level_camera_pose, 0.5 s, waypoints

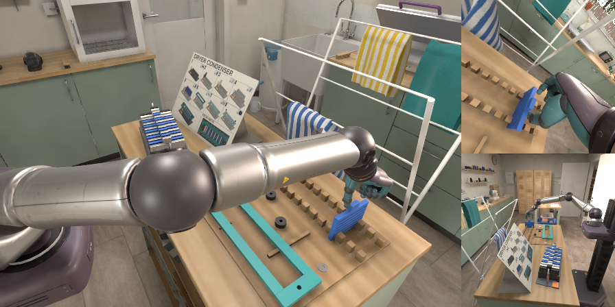R 312 508 504, 0 100 0, 85 0 53, 29, tips 15 16 124, 15 77 125, 7 44 74, -10 40 66, -22 39 60. Base. Camera 639, 0 59 81, 100 0 0
R578627376500600500585500553029t500500500i500500500m500500500r500500500l500500500 B500500500

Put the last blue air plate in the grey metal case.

R578630376500600500585500553022t500505500i500495500r500500499
